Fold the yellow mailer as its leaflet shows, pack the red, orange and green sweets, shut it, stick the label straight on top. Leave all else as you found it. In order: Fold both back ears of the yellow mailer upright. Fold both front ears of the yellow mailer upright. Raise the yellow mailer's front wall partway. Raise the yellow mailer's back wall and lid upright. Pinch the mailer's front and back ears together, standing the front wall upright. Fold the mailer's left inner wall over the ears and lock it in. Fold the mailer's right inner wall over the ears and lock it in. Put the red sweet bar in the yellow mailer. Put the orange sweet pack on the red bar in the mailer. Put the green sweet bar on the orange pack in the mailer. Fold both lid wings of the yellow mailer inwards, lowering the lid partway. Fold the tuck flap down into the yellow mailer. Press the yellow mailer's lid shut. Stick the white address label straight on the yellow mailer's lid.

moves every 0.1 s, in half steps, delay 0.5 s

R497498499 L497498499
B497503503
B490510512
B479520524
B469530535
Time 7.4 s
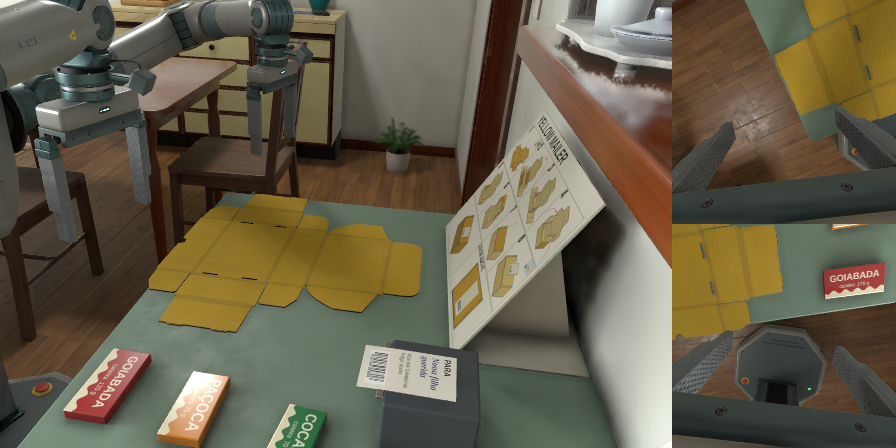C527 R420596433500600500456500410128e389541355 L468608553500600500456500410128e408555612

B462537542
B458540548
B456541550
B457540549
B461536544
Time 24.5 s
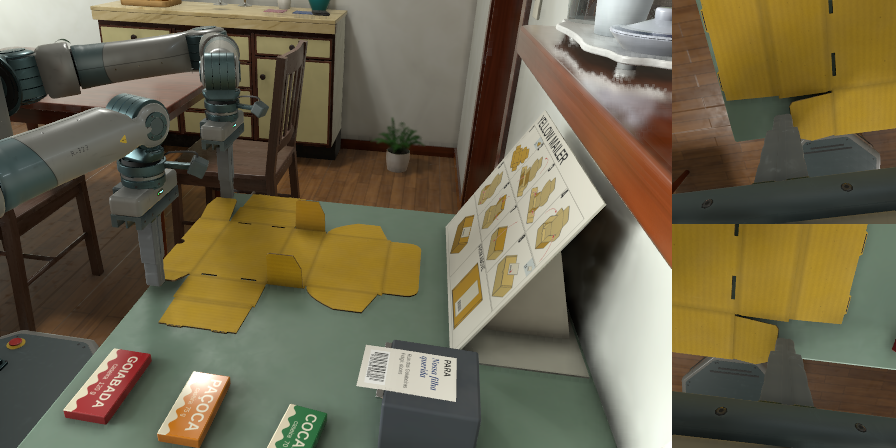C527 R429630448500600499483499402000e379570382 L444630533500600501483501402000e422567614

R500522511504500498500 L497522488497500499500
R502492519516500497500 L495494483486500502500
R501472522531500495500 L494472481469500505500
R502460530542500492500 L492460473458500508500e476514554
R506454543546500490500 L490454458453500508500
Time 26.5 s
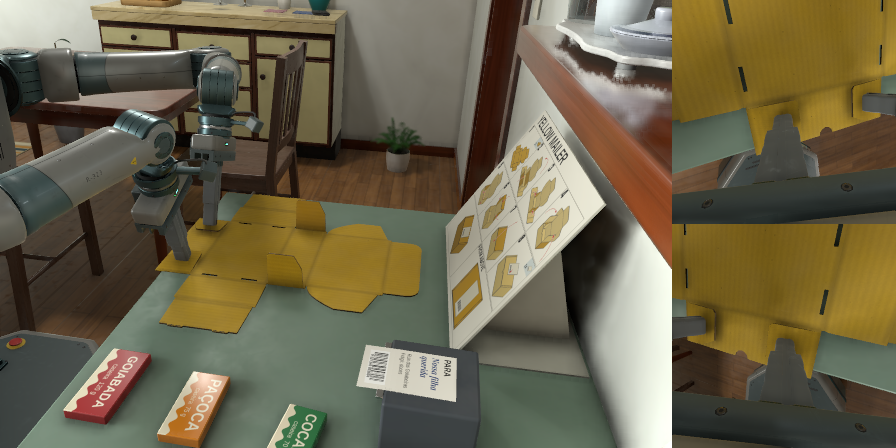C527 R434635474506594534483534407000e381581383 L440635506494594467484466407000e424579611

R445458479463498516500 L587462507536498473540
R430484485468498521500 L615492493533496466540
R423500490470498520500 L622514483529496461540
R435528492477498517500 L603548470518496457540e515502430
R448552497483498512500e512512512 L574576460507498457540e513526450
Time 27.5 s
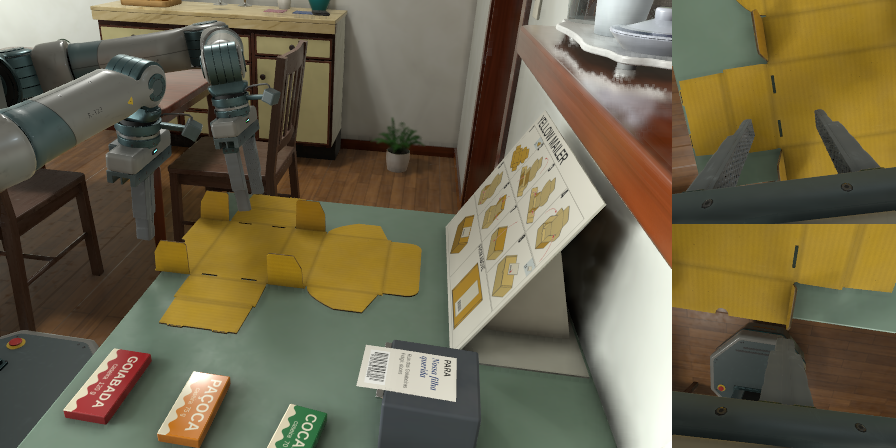C527 R419623466491600504483502402000e385566390 L464626508522597496483499401089e427563593

hold
hold
hold
L499500503
L502500504
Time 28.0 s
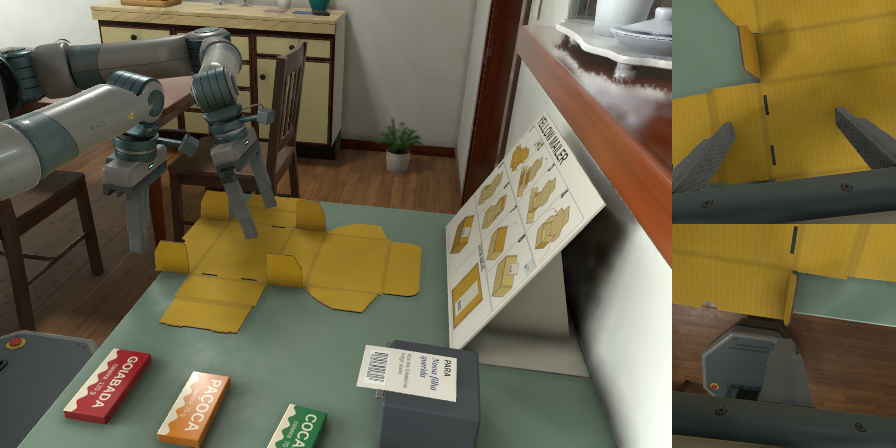C527 R417627466490599502483500401000e386567390 L466632505530595495483500401128e427566592

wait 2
L498500501
R496498502
hold
R500500500 L497506499
R505502498 L497522497
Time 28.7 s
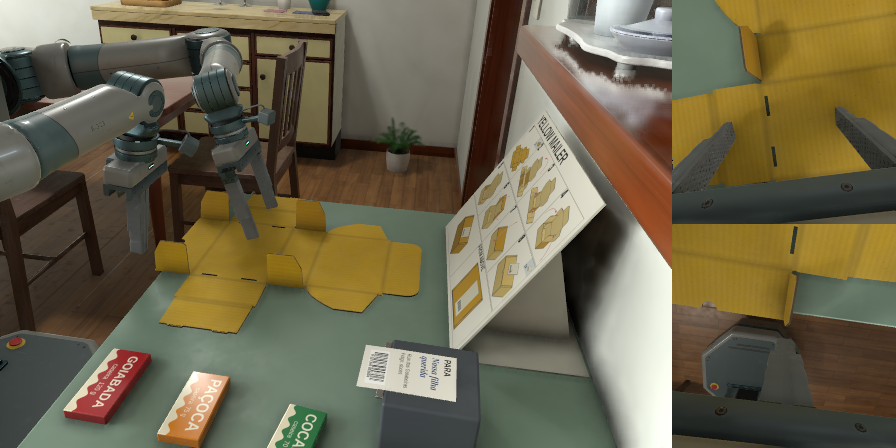C527 R418628466490599502483500401000e386567390 L467632506530595495483500401128e427566592

R509506496 L498536496
R514510496499502503500 L498542496
R522502495 L499534498
R536490493
R551476491499500498500 L498528501
R559464491499500494500
R569462489498500486500
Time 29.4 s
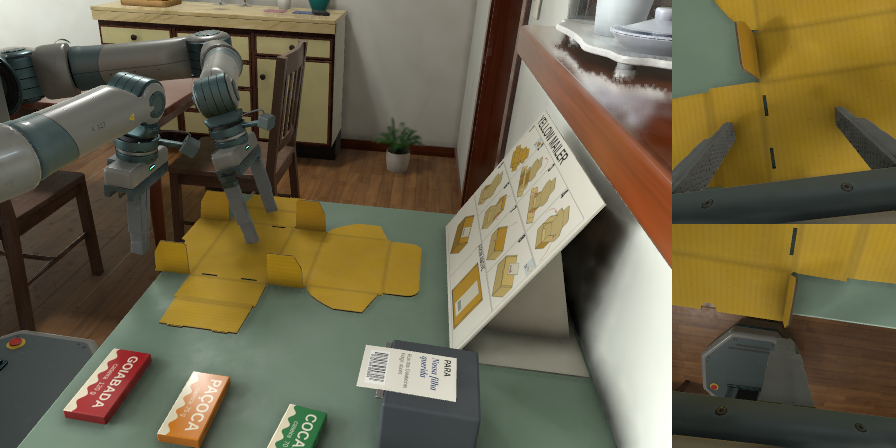C527 R418628466490599502483500401000e386568390 L467636505530595495483500401128e428568592

R578466487496500480500
R581476486496500480500
R585488484
R583504485e518500525
R579516485e518502527
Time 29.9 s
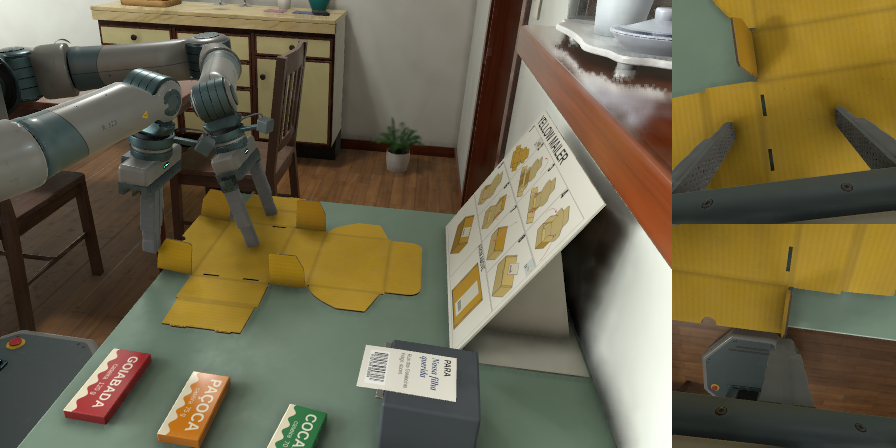C527 R426624464490599502482500402000e388566393 L467636505532595495484500401128e428569591

R572520485e518510525
R567518488e518510527
R561500488
R552474490
R559460489499500494500
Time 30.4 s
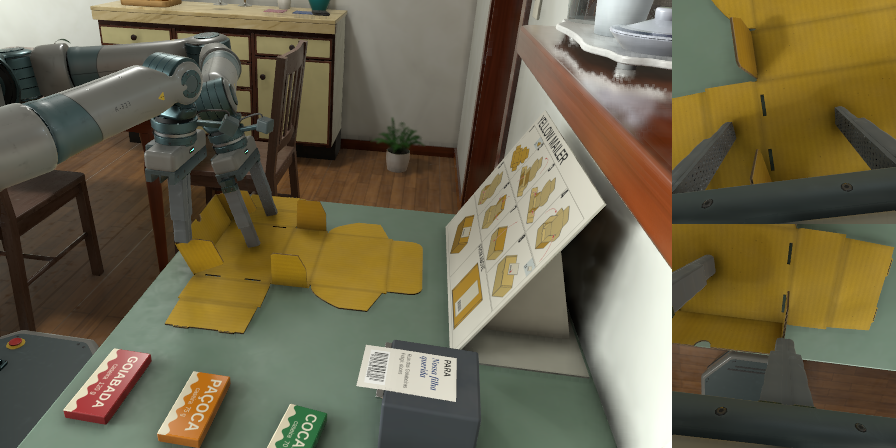C527 R441620462498600500483500402000e390564397 L467636505532595495484500401128e428569591

R581462486499500487500
R604478482497500484500
R616494481496500482500
R623502480496500482500e533500564
R622506479497500484500e534500572
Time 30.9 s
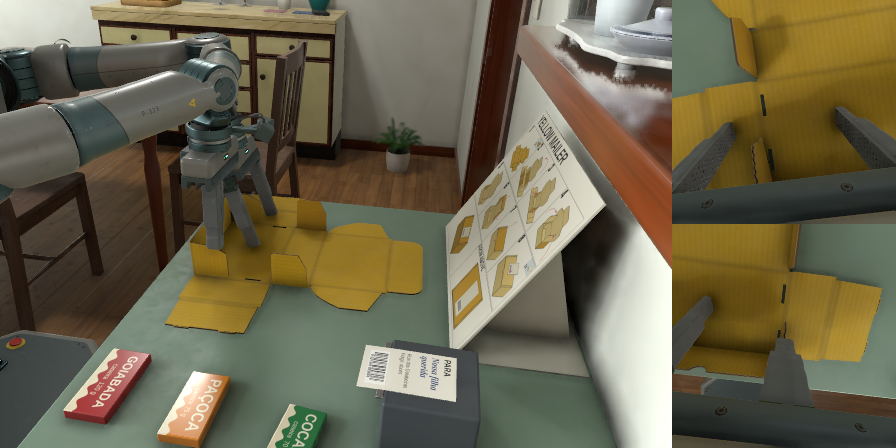C527 R454620459498600500483500402000e394563403 L467636505532595495484500401128e428569591

R622510479495500485500
R619516478495500485500
R596540484496500486500
R559570489
R510572498
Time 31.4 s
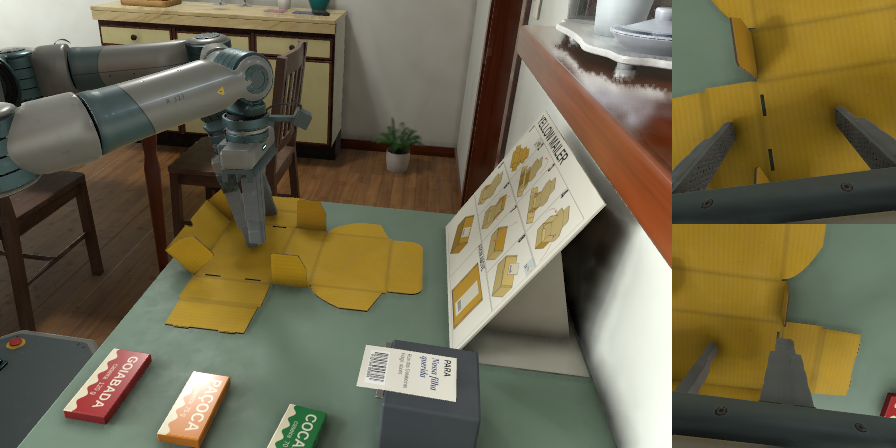C527 R475616456508600499483500402000e399562414 L467636505532595495484500401128e428569591

R465540505
R438500508e472494427
R429470512
R422468517500500500500
R419472519500498496500
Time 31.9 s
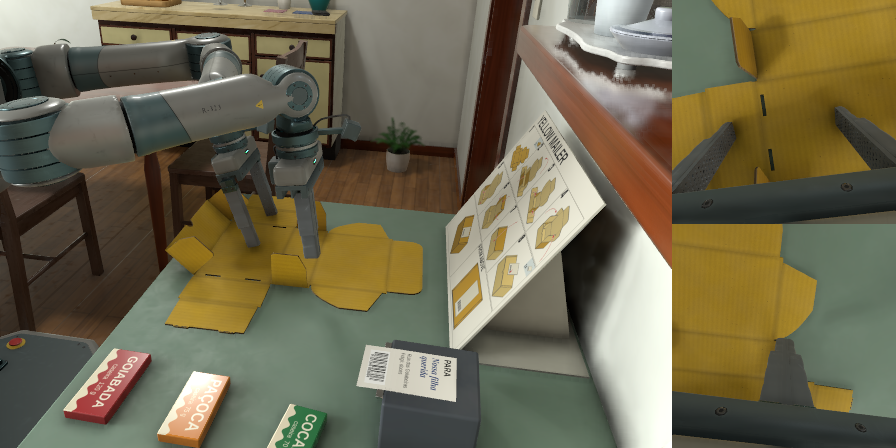C527 R494624453515599497483500402000e404568425 L467636505532595495484500401128e428569591

R416480518500498489500
R411494518498498486500
R413508517496500482500
R420520516497500479500
R433528512498500481500e466506447
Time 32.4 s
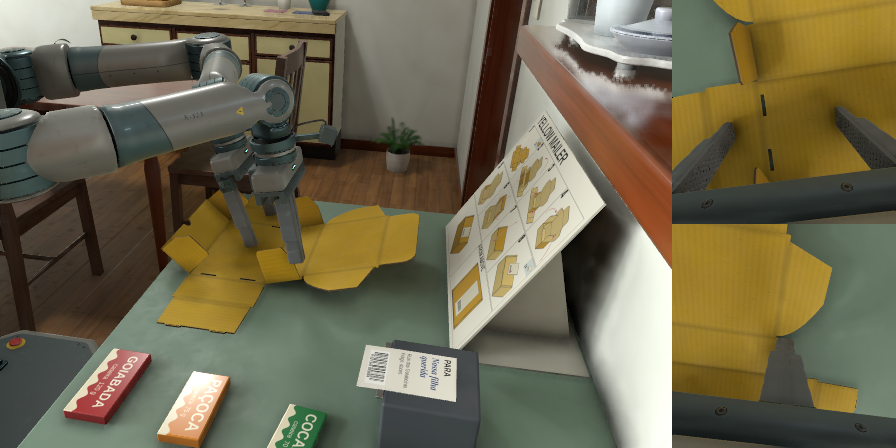C527 R484621454519598496482499402000e398564411 L466636505531595494482500402128e428569592

R453532508e479510468
R472530506 L500504509502498505494
R486522504 L496462519504498514500
L488420532505498522460e494454505
L480378539506498528460e489430505
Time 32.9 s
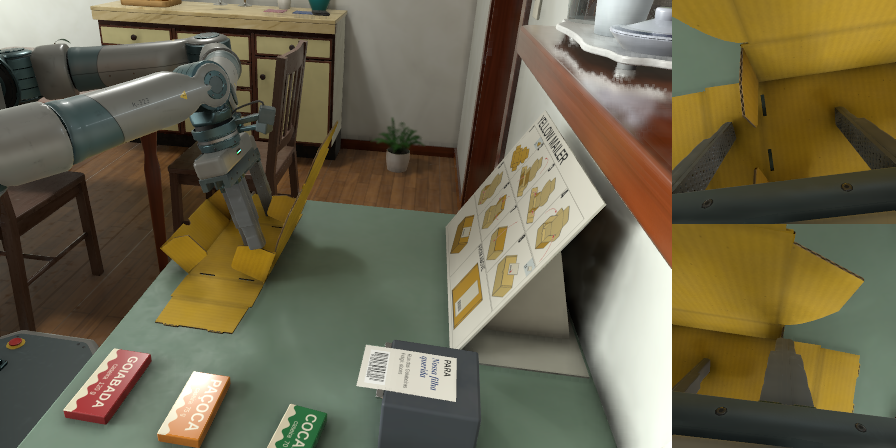C527 R467619457534594494482500402000e390564396 L466636505531595494482500402128e428569592

L451378542506498532460
L417410546507500541460
L409446541506500537460
L433474527505500526460
L466490513504500514487
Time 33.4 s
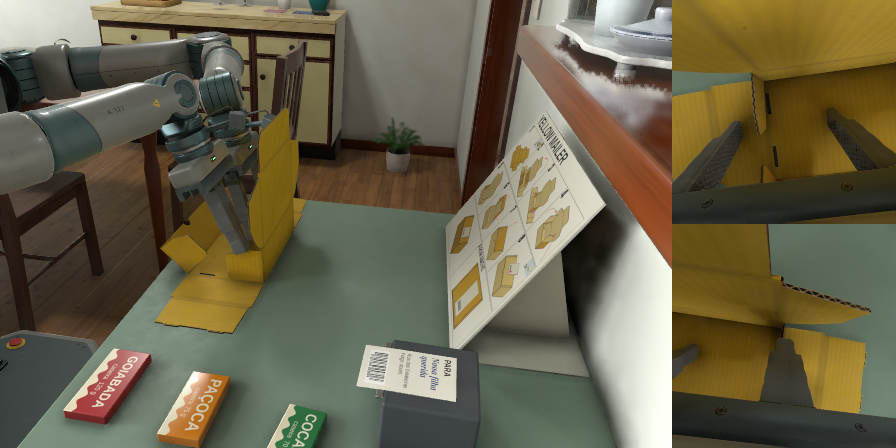C527 R464621458538592494482501402000e388564393 L466630508523597496482500402082e427563593

hold
hold
hold
hold
hold
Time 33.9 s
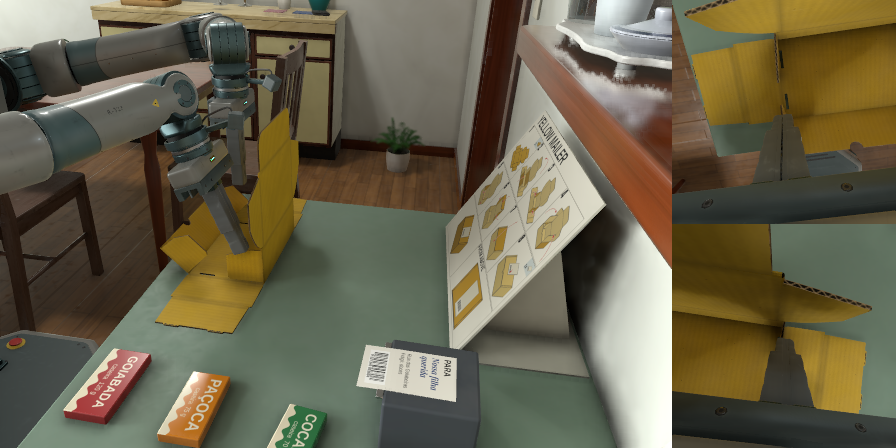C527 R463622458538592494482501402000e388564393 L452615516502600499483500402000e425558596

L496506502
L493510503500502500500
L494516505
L499516503
L513514499
L528512494
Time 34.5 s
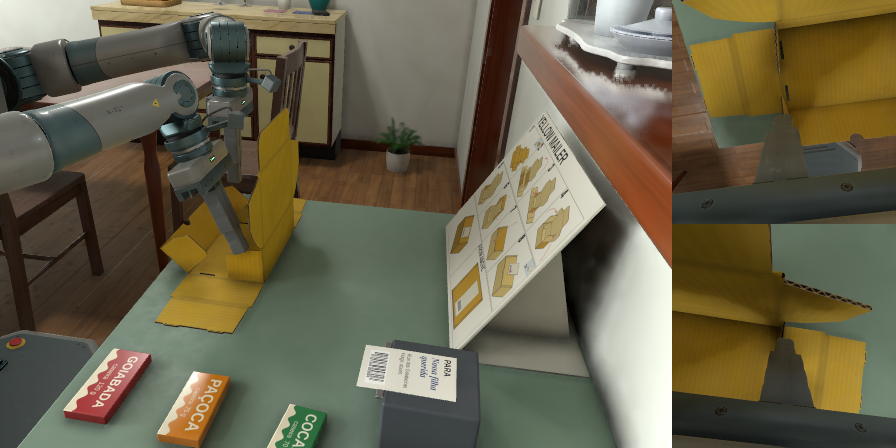C527 R463622458538592494482501402000e388564393 L452615516500600501483501402000e425558596

L538514492
L544518491
L544522491
L542526492
L541528493e505514478
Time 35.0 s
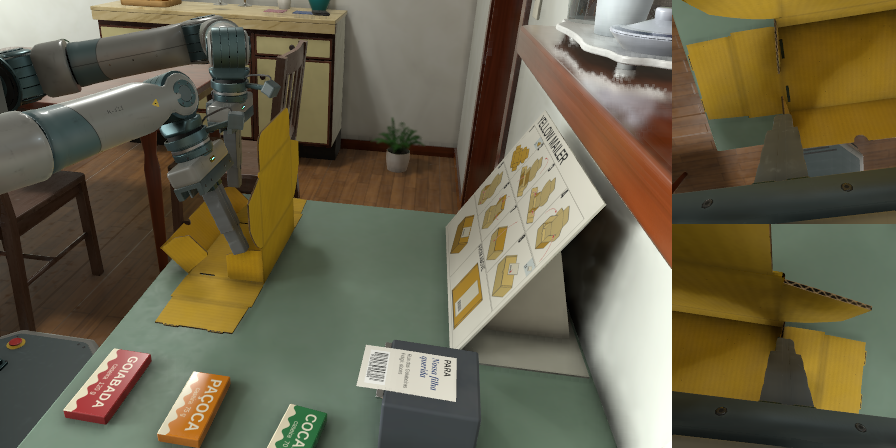C527 R463622458538592494482501402000e388564393 L453618516500600500482500402000e426560596

L536532493
L524528496
R492514501 L513522499
R488502503
R481488506500502504500
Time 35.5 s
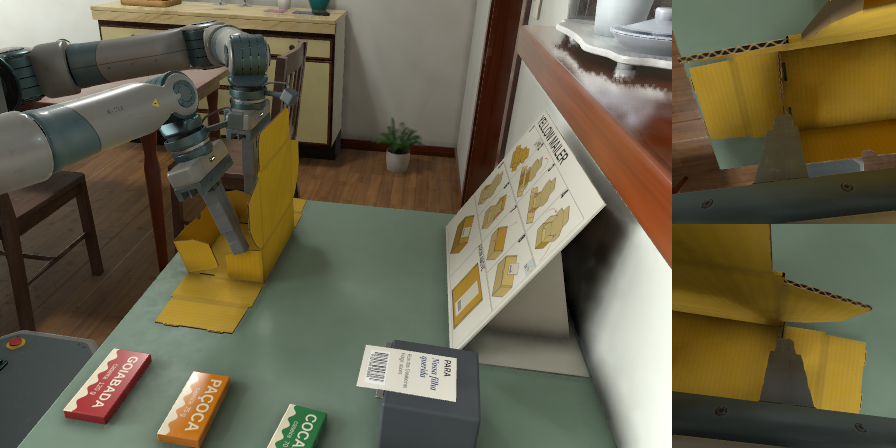C527 R463622458538592494482501402000e388564393 L462621514499600501482500402000e427562591

R466488508 L498506501
R458488510498502501536
R464496507
R477508503
R496542502
